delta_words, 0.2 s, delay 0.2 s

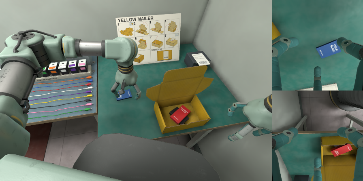R 364 444 182, 0 100 4, -93 -1 36, 89, tips 0 -53 146, 46 26 147, -46 26 147. L -40 501 384, 1 100 -1, -93 0 -36, 87, tips 0 52 146, 44 -26 146, -45 -26 146. Base. Head 11 52. Camera 1419, 0 79 62, 100 0 0

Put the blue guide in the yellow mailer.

R right 0 open 1t500499500i500500500m500500500 L left 43 down 41 away 63 cw 5 open 1t500500500i500500500m500500500 B500500500 E500500
